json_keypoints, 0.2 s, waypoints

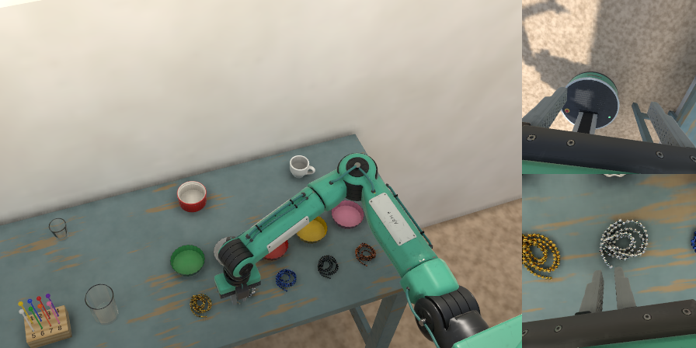R 447 -583 39, 0 0 -100, -100 2 0, 16. L 571 -88 322, 0 0 -100, 0 -100 0, 110. Camera 697 136 1523, -25 -57 -78, -92 39 1
{"right": {"points": [446.4, -583.8, 158.7, 464.4, -583.6, 38.8, 428.6, -583.0, 38.7]}, "left": {"points": [571.6, -87.9, 442.3, 571.3, -152.8, 322.2, 571.2, -22.8, 322.4]}}

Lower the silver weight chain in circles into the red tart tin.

{"right": {"points": [445.3, -579.8, 133.5, 463.3, -580.5, 13.6, 427.6, -578.6, 13.5]}, "left": {"points": [571.6, -88.2, 442.2, 571.5, -153.2, 322.1, 571.3, -23.2, 322.2]}}
